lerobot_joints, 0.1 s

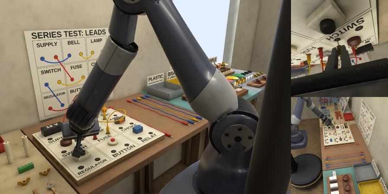R joints -32 43 104 -88 34 131, 533 154 62, 67 -23 -71, 34 94 2, 10. Torso joints 476. Base. Camera -123 463 467, 67 -65 -34, -70 -72 0
{"j1.pos": -32.4, "j2.pos": 42.7, "j3.pos": 104.3, "j4.pos": -88.4, "j5.pos": 33.6, "j6.pos": 131.2, "grip.pos": 9, "t1.pos": 475.7, "forward.pos": 0.0, "left.pos": 0.0, "turn_left.pos": 0.0}

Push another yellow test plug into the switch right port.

{"j1.pos": -32.6, "j2.pos": 43.6, "j3.pos": 104.2, "j4.pos": -89.4, "j5.pos": 34.2, "j6.pos": 132.3, "grip.pos": 0, "t1.pos": 475.7, "forward.pos": 0.0, "left.pos": 0.0, "turn_left.pos": 0.0}
